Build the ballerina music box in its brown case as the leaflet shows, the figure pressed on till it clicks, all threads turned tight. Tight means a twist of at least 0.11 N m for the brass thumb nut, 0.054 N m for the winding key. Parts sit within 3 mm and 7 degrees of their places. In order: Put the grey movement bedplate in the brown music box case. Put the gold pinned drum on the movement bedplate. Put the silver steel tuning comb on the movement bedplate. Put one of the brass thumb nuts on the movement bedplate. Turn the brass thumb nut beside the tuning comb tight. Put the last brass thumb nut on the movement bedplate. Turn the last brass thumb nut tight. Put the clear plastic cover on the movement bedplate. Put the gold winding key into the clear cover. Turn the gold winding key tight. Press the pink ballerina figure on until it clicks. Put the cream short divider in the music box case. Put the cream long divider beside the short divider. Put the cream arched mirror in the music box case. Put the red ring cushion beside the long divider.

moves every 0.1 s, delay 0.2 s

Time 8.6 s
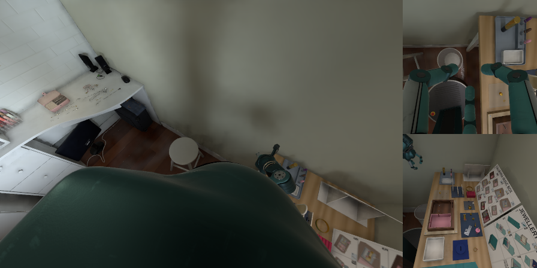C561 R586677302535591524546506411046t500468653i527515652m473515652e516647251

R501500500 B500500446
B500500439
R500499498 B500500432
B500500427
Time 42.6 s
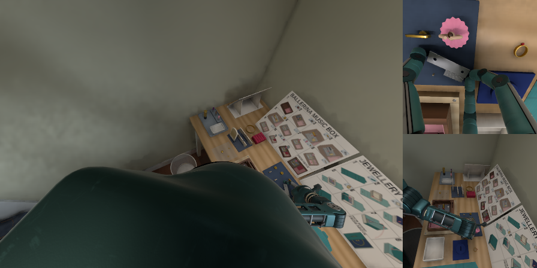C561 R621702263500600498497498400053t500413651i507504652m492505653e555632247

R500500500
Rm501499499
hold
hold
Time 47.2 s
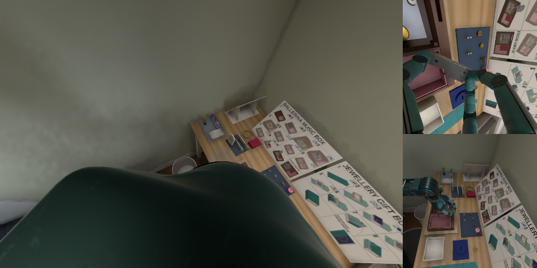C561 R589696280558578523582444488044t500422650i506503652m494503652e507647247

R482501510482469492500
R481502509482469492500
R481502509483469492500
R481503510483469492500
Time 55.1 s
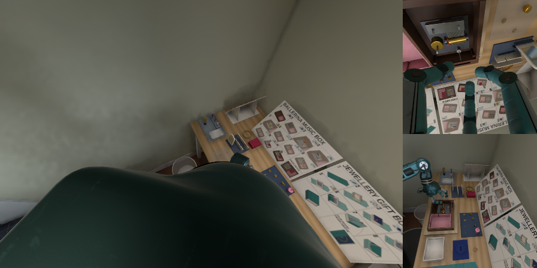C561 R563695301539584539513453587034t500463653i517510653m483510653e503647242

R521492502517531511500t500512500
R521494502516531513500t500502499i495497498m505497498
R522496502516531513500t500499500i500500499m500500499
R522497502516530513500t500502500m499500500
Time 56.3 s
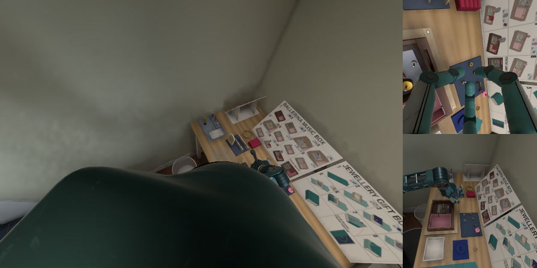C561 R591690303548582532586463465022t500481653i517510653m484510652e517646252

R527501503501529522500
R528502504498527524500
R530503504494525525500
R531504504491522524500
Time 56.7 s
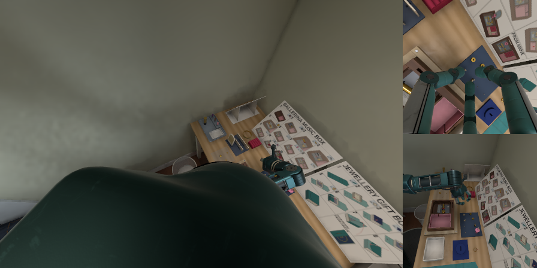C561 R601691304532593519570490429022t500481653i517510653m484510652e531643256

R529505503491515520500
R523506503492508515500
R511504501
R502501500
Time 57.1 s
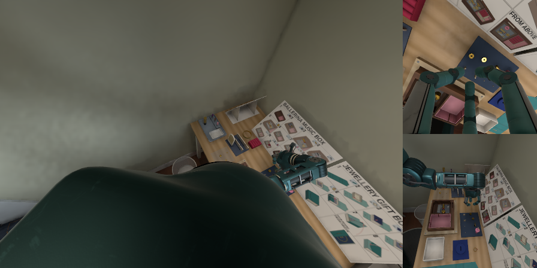C561 R612693305504600503550500413022t500481653i517510653m483510652e555631265

R498500499500500500500
hold
hold
R500502500
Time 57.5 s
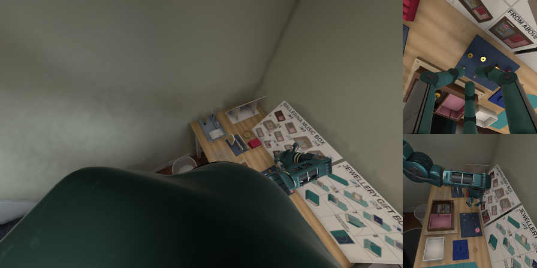C561 R614693306500600500548500413022t500481653i517510653m483510652e562624267

R500506500e499506500
R500513500e500514500
R500521500e500520500
R500526500e501522500
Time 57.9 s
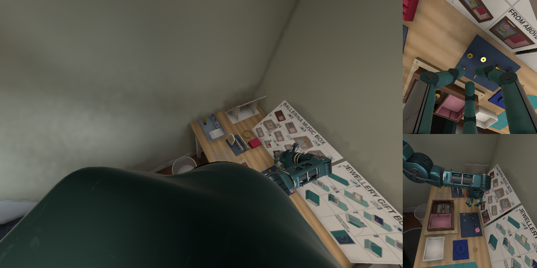C561 R614694305500600500548500413022t500481653i517510653m483510652e562624267

R500527500e501521500
R500524500e500521500
R500521500e500521500
R500520500e500521500
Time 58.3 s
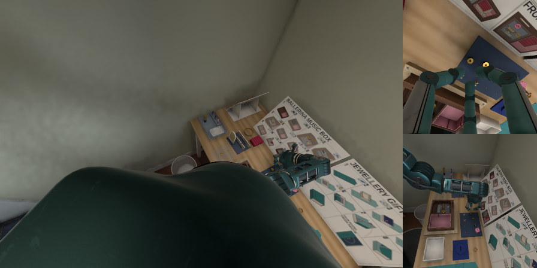C561 R614695305500600500549500413022t500481653i517510653m483510652e562623267

R500517500e499522500
R500509500e498518500
hold
hold
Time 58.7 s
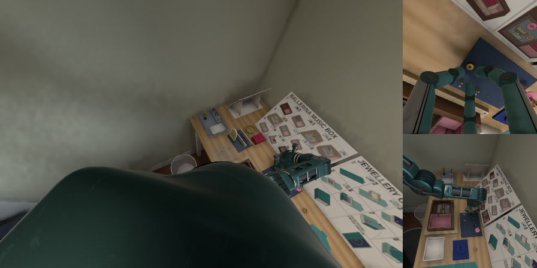C561 R614694305500600500548500413022t500481653i517510653m483510652e562623267

hold
hold
R500507500
R501515499
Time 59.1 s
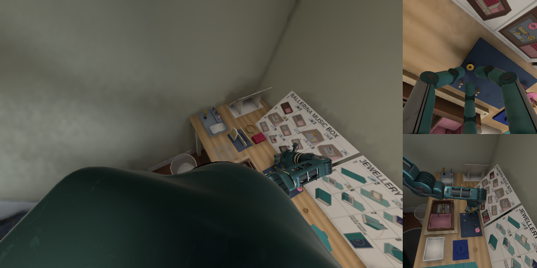C561 R614693305500600500549500413022t500481653i517510653m483510652e562624267

R501517499
R500515499
R500511499
R500508500
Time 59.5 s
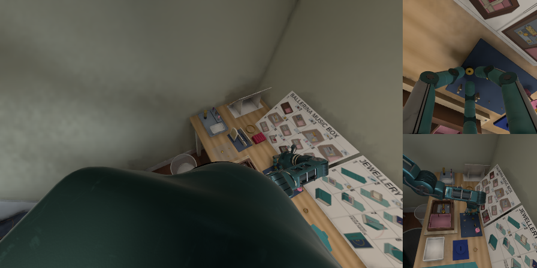C561 R614699305500600500548500413022t500481653i517510653m483510652e563623268

R500504500
R499502500
hold
hold
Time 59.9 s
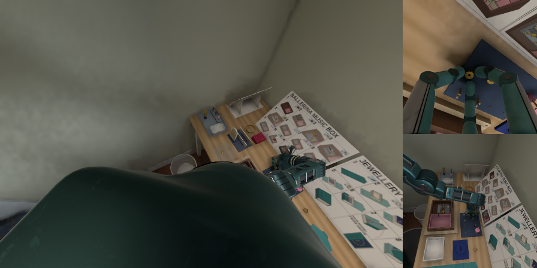C561 R614701305500600500549500413022t500481653i517510653m483510652e565621268

Rt500503500i497498500m502499500
Rt500505500i495497500m504498500
Rt500505500
Rt500505500i495497500m504498500
Rt500501500i499499500m504498500
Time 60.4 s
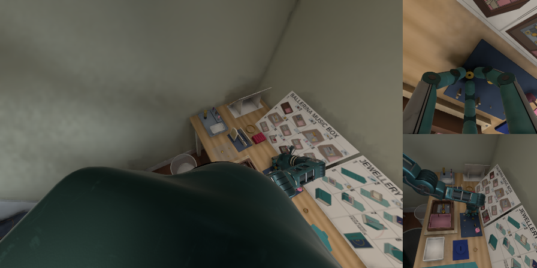C561 R614702305500600500549500413016t500484653i514508653m486508652e565622268

Rm504498500
Rt500503499i496498498m501499499
Rt500509496i489494494m507496495
Rt500513494i484490491m513493492
Rt500510495i487492493m511494494
Rt500505498i494496497m504497498
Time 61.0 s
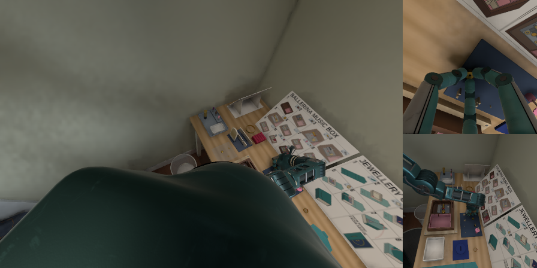C561 R614701305500600500549500413011t500486653i512507653m489507652e565622268

Rt500502499i495497497m504498498
Rt500503499i494496497m505497497
Rt500504498i493496496m507496496
Rt500505498i492495495m508496496
Rt500506497i491495494m509495495
Ri490494493m510494494
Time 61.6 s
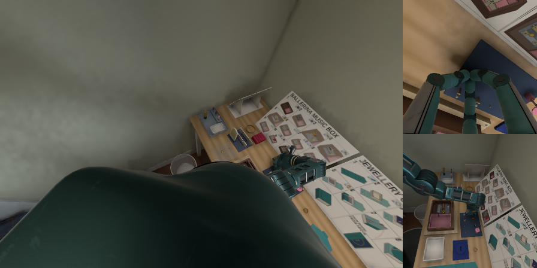C561 R615701305500600500549500413002t500491651i507504651m491505651e565622268

R499501500500500499500t500507496i489493493m511494493
R498493500501500496500t500508496i488493492m512493493
R497482500503500493500t500509495i487492491m513493492
R494477499506499489500
R489478497508499485500t500510494i485491490m514492490
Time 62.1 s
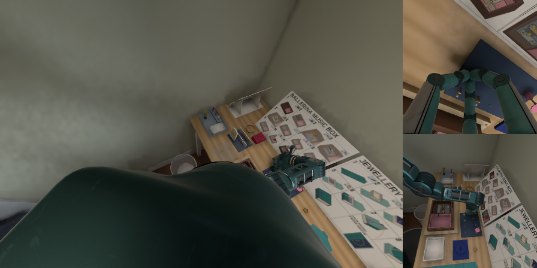C561 R614699305504600501548499413001t500491651i507504651m492505651e562624267

R484481496510499482500t500511494i484491489m515491490
R480483496512499480500
R475485496512498478500
R468486495512497478500
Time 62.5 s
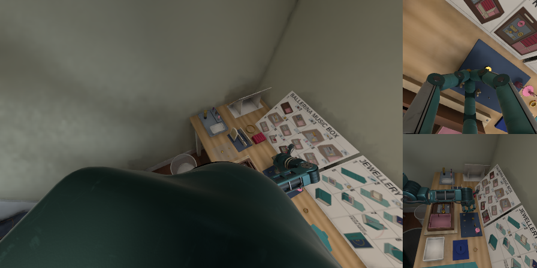C561 R610690304525596514550499413001t500491651i507504651m492505651e545637260

R462487494511496481500
R455489493508495487500
R451492493504494494500
R448496493501493499500
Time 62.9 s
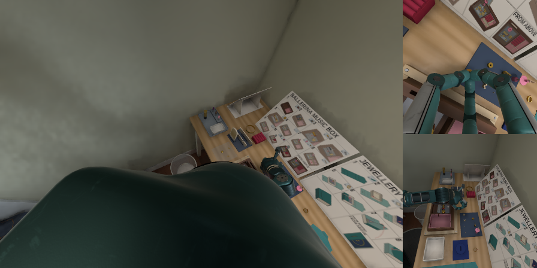C561 R597684303549582530553499415001t500491651i507504651m492505651e519646251

R450499494498493503500
R454501495494494510500
R460503496489495517500
R468504497486496520500
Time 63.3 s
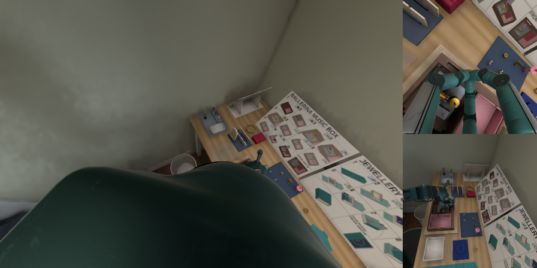C561 R576682300546582535561499421001t500491651i507504651m492505651e500647244

R474505498484497520500
R477506498483498520500
R477507498483499519500
R479509498486500516500
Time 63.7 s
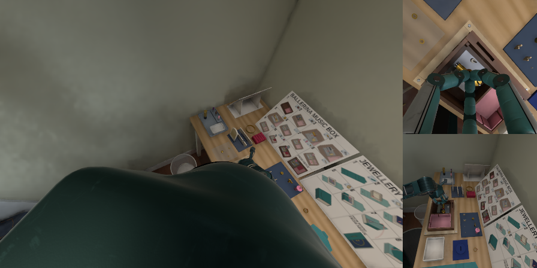C561 R561684298521596518565500424001t500491651i507504651m492505651e503647245

R483509499489500512500t500509495i486492491m513493492
R491506500t500507496i489494493m510494494
R497502500498499502500
hold
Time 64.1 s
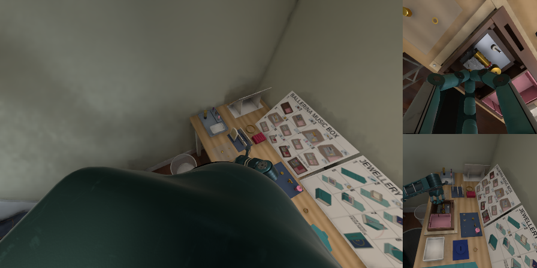C561 R553688297501600500565499424001t500491651i507504651m492505651e510647249

hold
R501500500
R502502500
R502504500501501500500
R503506501
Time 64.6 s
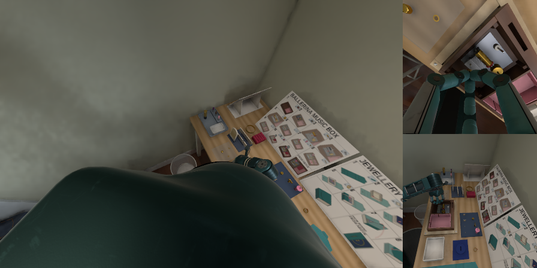C561 R553688297500600499566499425001t500491651i507504651m492505651e511647249

R502506500
R502505500
R501505500
R501506500
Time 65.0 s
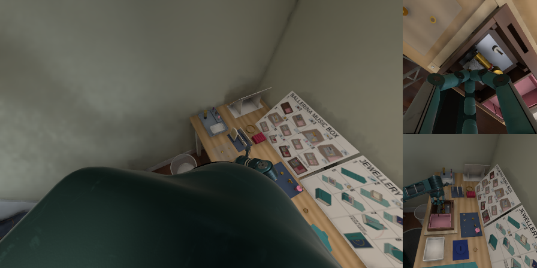C561 R554691297500600500565500424001t500491651i507504651m492505651e511647249

R500506500
R500506500
R499506500
R499506500
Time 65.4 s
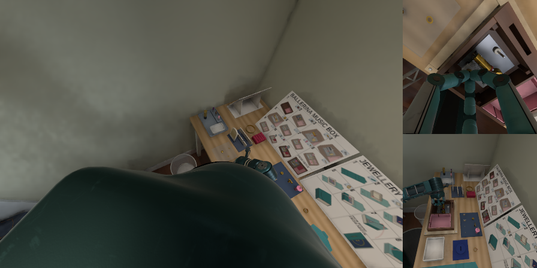C561 R554693297500600500565500424001t500491651i507504651m492505651e511647249

R500499500
hold
hold
hold
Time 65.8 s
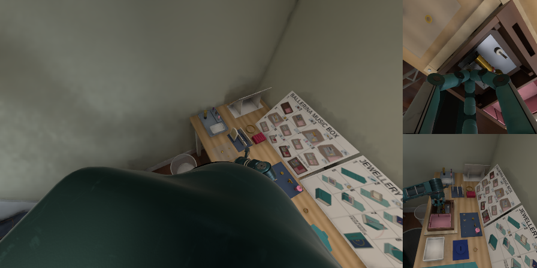C561 R554694297500600500565500424001t500491651i507504651m492505651e510647249

R500500500
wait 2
R498500500
R497500499
hold
R500501499m511494493
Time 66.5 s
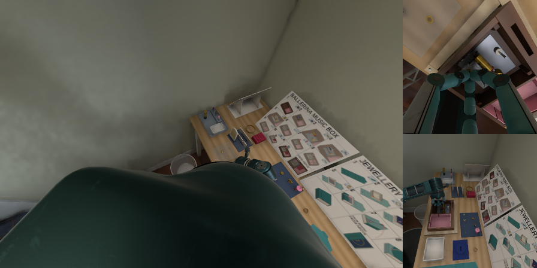C561 R554694297500600500565500424001t500491651i507504651m492505651e510647249

Rt500509495i487492491m512493492
R501501500t500511494i485491490m514492490
Ri484491489m515491490
R501501501t500510494i486492490m513492491
R500500501t500507496i490494493m510494494
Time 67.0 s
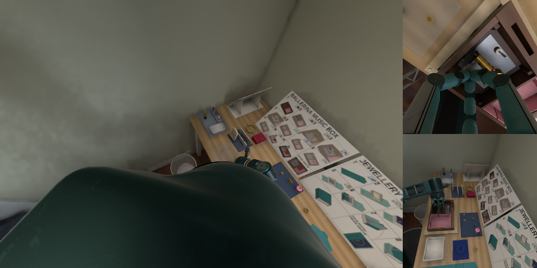C561 R554694297500600500565500424001t500491651i507504651m492505651e510647249

R499500501
hold
R498500500
hold
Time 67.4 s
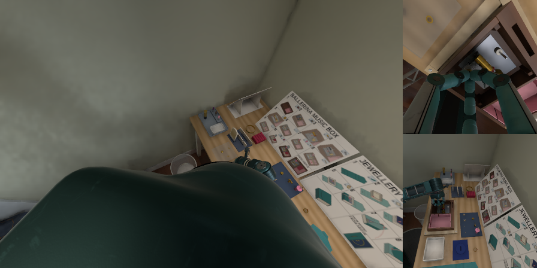C561 R554694297500600500565500424002t500491651i507504651m492505651e510647249

R499500499i489493493m511494493
Rt500509495i487492491m512493492
R500500500i487493492
Rt500507496i489493493m510494493
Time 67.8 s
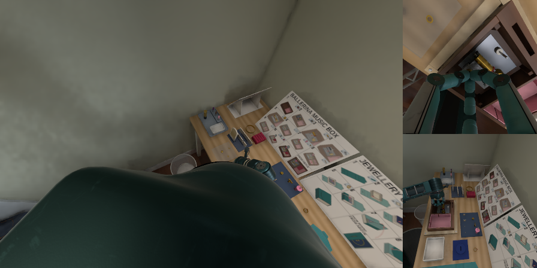C561 R554694297500600500565500424001t500491651i507504651m492505651e510647249

Rt500506497i490494494m510494494
hold
hold
hold
R500501500500499501500
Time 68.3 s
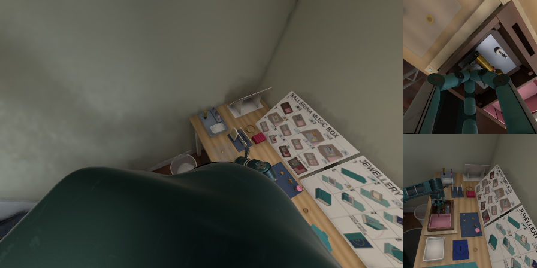C561 R554694297500600500565500424001t500491651i507504651m492505651e510647249

R500502500
R500503500
R500503500
R500503500
R499503500
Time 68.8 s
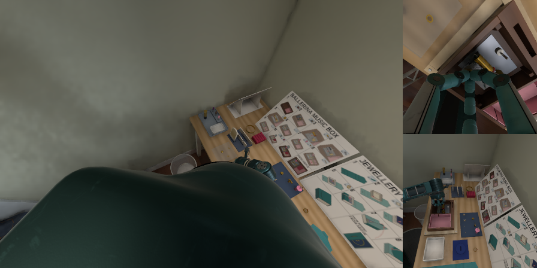C561 R554695297499600500566501425001t500491651i507504651m492505651e510647249

Rt500508496i488493492m511493493
R500500500t500510494i486492490m513492491
Ri485491490
hold
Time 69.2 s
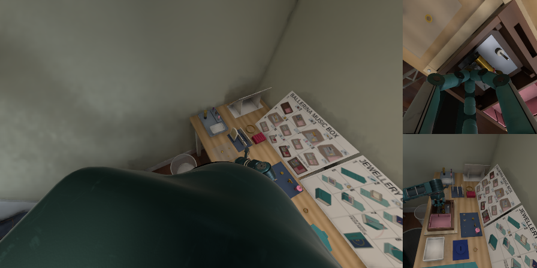C561 R554695297500600500566500425001t500491651i507504651m492505651e510647249

Rm514492490
hold
hold
R499501500500525499500t500507496i489494493m510494493
R498502499499550499500m509495494
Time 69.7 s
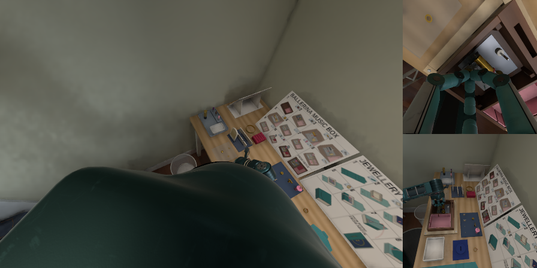C561 R554695297499600500566500425001t500491651i507504651m492505651e510647249

R498502499499561500500t500508496m510494493
R498502499500561500500t500509495i487492491m512493492
R498502499500559500500t500511495i485491490m514492491
R498502499500554499500t500511494i484491489m515491490
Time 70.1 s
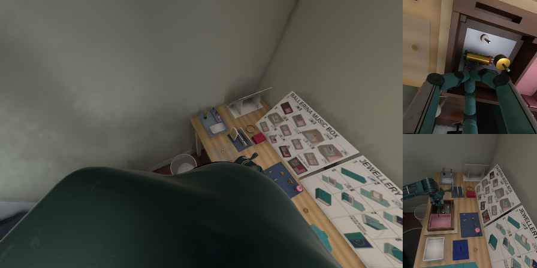C561 R554695297500600499506499400002t500491651i507504651m492505651e503647244

R498501500501539499500
R499501500501519499500
hold
hold
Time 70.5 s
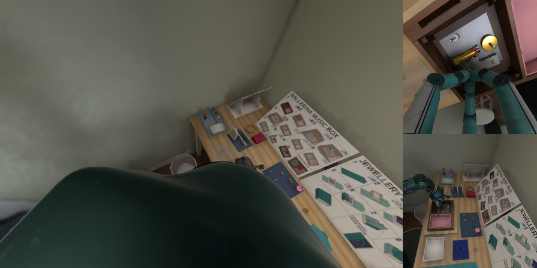C561 R553695297500600500444500417001t500491651i507504651m492505651e496646237

hold
R499501501t500509495i487492491m513493492
R499500502t500502498i495497496m505497496
R499497502t500495501i504502501m497502501
R500494502500500501500t500493502i507504502m494503502
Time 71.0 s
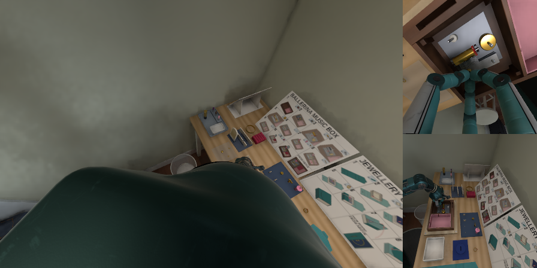C561 R553695297501600500443500418001t500491651i507504651m492505651e496646236

R500494501t500493502i507504502m493504503
hold
Rt500499500i502501500m498501500
hold
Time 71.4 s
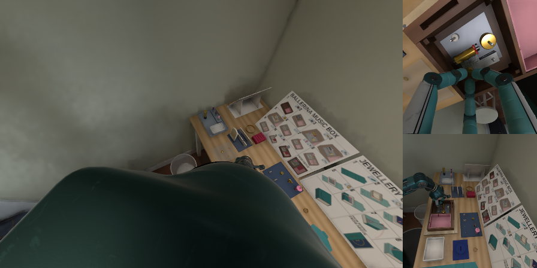C561 R553694297500600500443500418013t500485652i512507652m488507652e497646236

R500500500500497500500t500503500i497498500m503498500
R500500500500480500500t500505500i496498500m504498500
R500500500500461500500i496497500m504498500
R501500500500448500500t500502500i497498499m503498499
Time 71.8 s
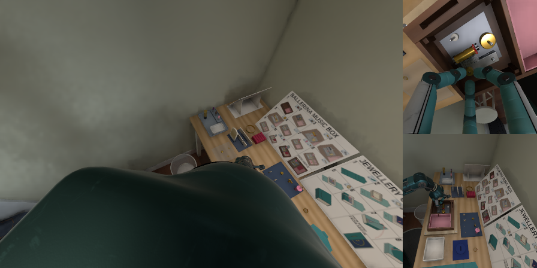C561 R553694297500600500444500417015t500484652i514508652m486508652e497646237

R501500501500443500500t500506497i491495495m509495495
R501500501500440500500t500502499i497498498m503498498
R501500500500438500500t500506497i492496496m508496496
R501500500500453501500i495497498m505497498
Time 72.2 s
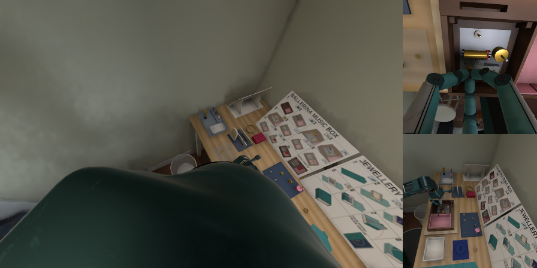C561 R553694297500600499507499400004t500489652i509505651m491505651e501647242

R500501500500477501500t500503499i496498498m504498498
R500503500t500500501i499500500m501500500
R500505499t500499501i501500501m499500501
R500505500499516500500t500501500i498499500m502499500
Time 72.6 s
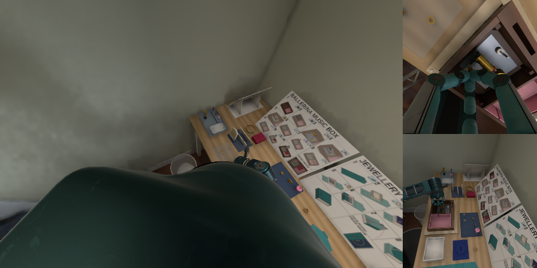C561 R553694297501600501565500424000t500491651i507504651m493504651e509647248

R500503500499539500500t500499500i502501501m499501501
R499503499500556500500
R499503499500562500500m498501501
R499503499500560500500m497501502
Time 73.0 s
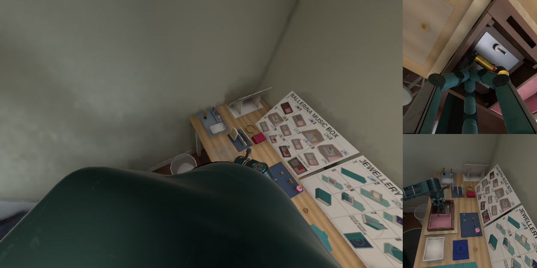C561 R553695298500600499545499411001t500490652i507504651m493504651e506647247

R499503499500556500500i502501502
R499502500501541499500i503502502
R499499500501503499500i502501502m496502503
R499497500500468500500
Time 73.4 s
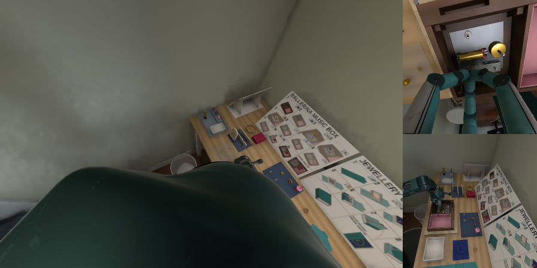C561 R553695297499600499464499407002t500490652i507504651m493504651e498646239

R500497500500449500500m499501501
R501498501500442500500m501499499
R501500501500439500500
R501500500500439500500
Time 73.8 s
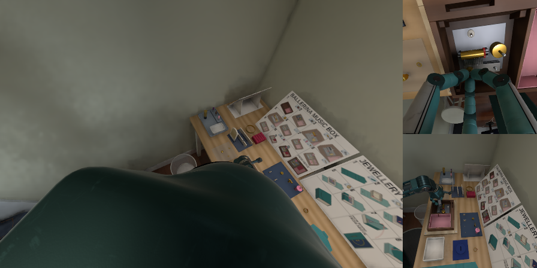C561 R553694297500600499490499401006t500490652i509505653m489506654e499646241

R501502500500458501500i500500499
R501504500500483501500
R500505500500516501500
R499503499500543500500
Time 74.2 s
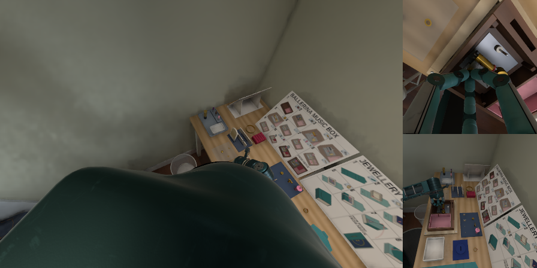C561 R553694297501600500563499422005t500490652i509505653m491505653e509647248

R499502499499558500500
R499502500499562500500t500501500i499499500m502499499
R499501500500560500500t500504498i494497497m506496496
R499501500501555499500t500506497i492495496m509495495
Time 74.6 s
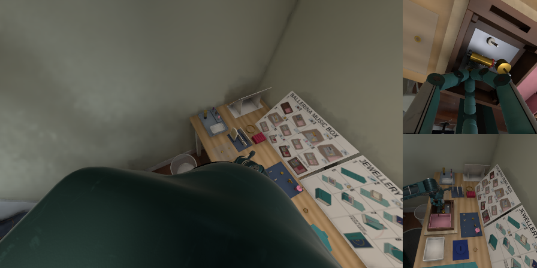C561 R553695297500600499521499402004t500489652i509505652m491505652e503647244

R500500500501534499500
R499498500501495499500
R500496500500464500500
R500496501500447500500t500503499i494497497m506497497
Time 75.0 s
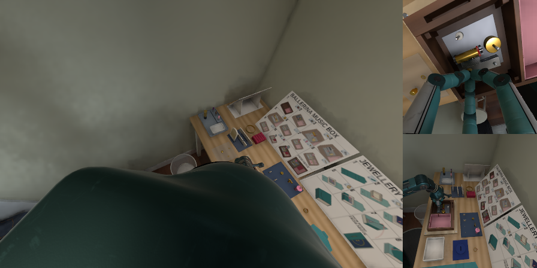C561 R553695297500600499453499412001t500491651i508505652m492504652e497646238

R500497501501440500500i494496496
R501499500501438500500t500498502i502501501m497502502
R501500500500443500500t500498501
R501500500500465500500m498501501
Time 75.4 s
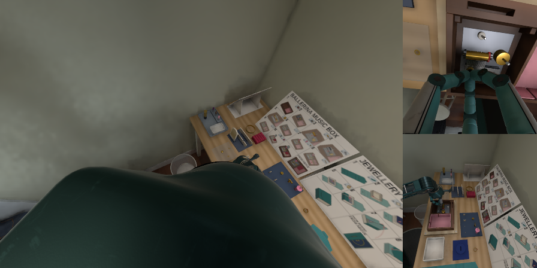C561 R553694297500600499516499401000t500492651i507504651m494504651e502647243

hold
R500500500499499501500
hold
hold
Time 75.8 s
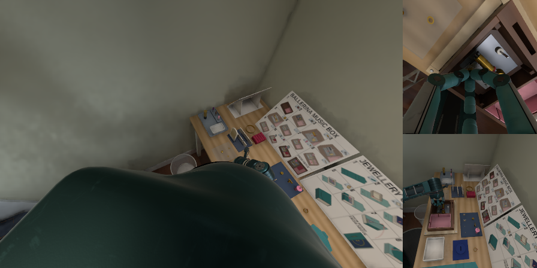C561 R553694297501600501564500423004t500490652i509505652m491505653e509647248

R501503500500523500500
R501506500500547500500
R500504499500559500500
R499503500500560500500
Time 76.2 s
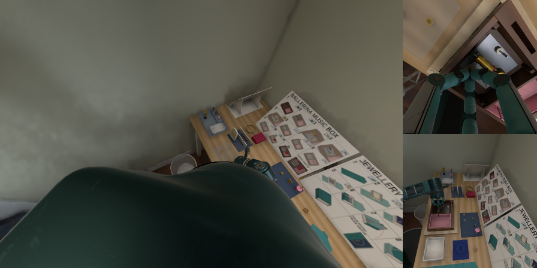C561 R553694297500600500555500417004t500490652i509505652m491505652e508647247

R499503501501558499500m498501501
R500502501501554499500m497502502
R500500501501527499500
R500498501500487499500m496502503
